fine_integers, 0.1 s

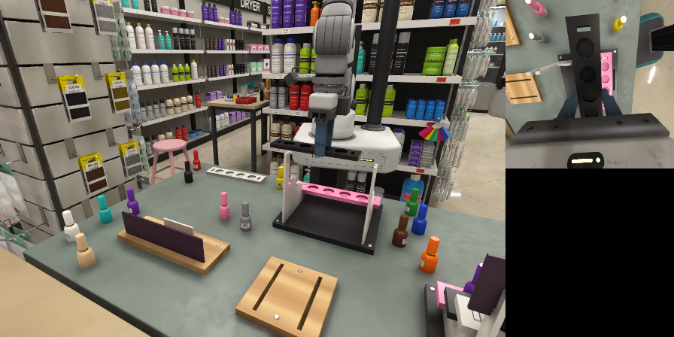R 461 -10 174, 0 -1 -100, -98 21 0, 44. Base. Camera 1072 13 366, -88 -27 -38, -29 96 -1
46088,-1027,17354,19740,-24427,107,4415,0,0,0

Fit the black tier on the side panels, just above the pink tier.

46661,3117,14636,19852,-24348,-29,3420,14,0,-1
